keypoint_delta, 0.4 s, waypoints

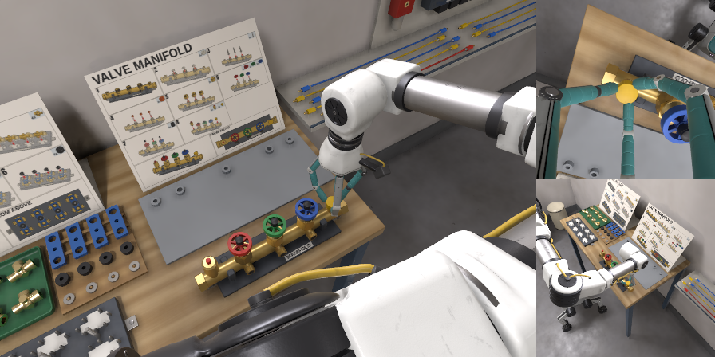R 118 694 439, 0 100 0, -92 0 -38, 23, tips 0 -17 199, 20 6 199, -12 12 198. Base. Camera 769, -3 81 59, 100 3 0

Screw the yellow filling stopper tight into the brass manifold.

R500500498486501493512501508t500519493i468495489m518478490 B500500500
